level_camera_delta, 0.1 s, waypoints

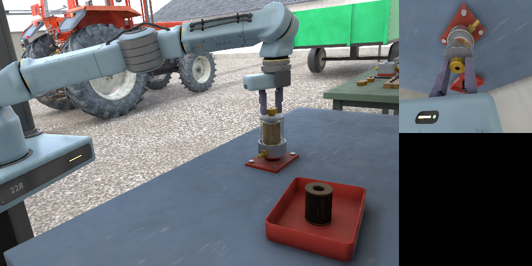R 174 183 743, -1 100 1, 97 1 23, 28. Base. Camera 324, -3 30 95, 100 9 0

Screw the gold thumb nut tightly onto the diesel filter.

R500501489498573500472 B500500500
